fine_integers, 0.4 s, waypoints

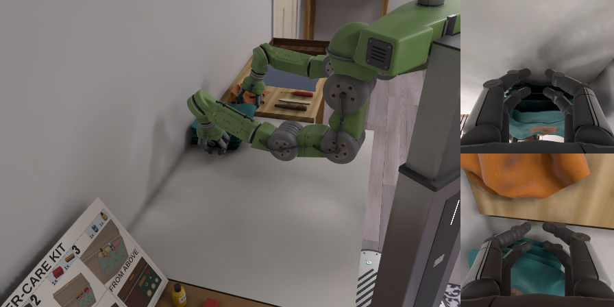R 727 76 46, 24 20 -95, -74 -60 -31, 18, tips 18 -17 146, 18 17 146, -18 17 146, -18 -17 146. L 558 336 38, 23 -29 -93, 78 62 0, 22, tips 18 19 147, 18 -19 147, -18 -19 147, -18 19 146. Base. Camera -579 984 916, 70 -43 -57, -56 -83 -5
72725,7644,4566,-25684,12270,-1933,1757,1843,-1704,14633,1842,1653,14597,-1842,1680,14636,-1842,-1680,14634,55824,33585,3769,12134,25111,-2366,2154,1846,1902,14673,1842,-1852,14658,-1842,-1890,14669,-1842,1877,14638,0,0,0

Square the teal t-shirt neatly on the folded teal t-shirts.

72628,7873,4551,-25683,12264,-1940,1795,1843,-1773,14663,1842,1646,14642,-1842,1690,14669,-1842,-1661,14632,55966,33452,3767,12134,25107,-2364,2166,1845,1866,14633,1842,-1950,14655,-1842,-1925,14680,-1842,1909,14648,-14,-2,4
